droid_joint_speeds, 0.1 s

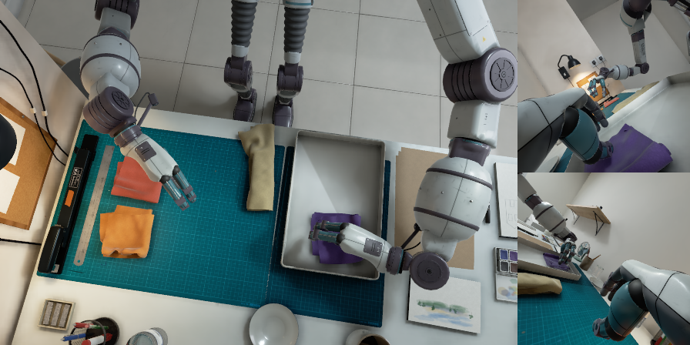R joints 30 29 -9 116 62 -52 -31, 667 -135 118, 36 37 -86, 59 62 51, 50, tips 21 23 153, 30 93 155, 6 93 155. L joints 73 42 -60 59 139 -84 -104, 716 238 48, -11 -58 -80, 14 79 -59, 31, tips 22 -32 153, 30 -83 155, 6 -84 154. Torso joints 466. Base. Camera 871 78 1038, -29 -3 -96, -14 99 1

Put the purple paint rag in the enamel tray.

[0.00, 0.00, 0.00, 0.00, 0.00, 0.00, 0.00, 0.58, 0.000, 0.000, 0.000, 0.000, 0.000, 0.000, 0.000, 0.000, 0.000, -0.12, -0.03, 0.11, -0.08, 0.16, 0.01, -0.04, 0.74, 0.000, 0.000, 0.000, 0.000, 0.000, 0.000, 0.000, 0.000, 0.000, 0.000, 0.000, 0.000, 0.00]
